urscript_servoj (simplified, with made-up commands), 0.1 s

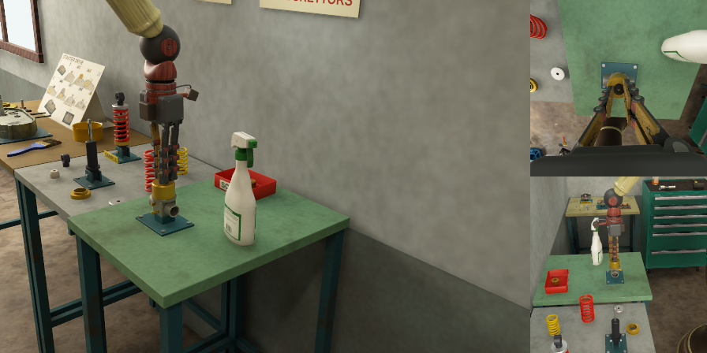R joints 1 33 27 82 0 37 170, 658 -8 127, 0 0 -100, 16 -99 0, 19. Torso joints 267. Camera 140 -963 539, 61 71 -36, 77 -64 5
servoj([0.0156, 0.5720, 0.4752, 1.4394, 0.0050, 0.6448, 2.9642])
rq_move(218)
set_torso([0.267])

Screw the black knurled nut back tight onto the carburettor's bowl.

servoj([0.0149, 0.5731, 0.4742, 1.4380, 0.0036, 0.6491, 2.9780])
rq_move(195)
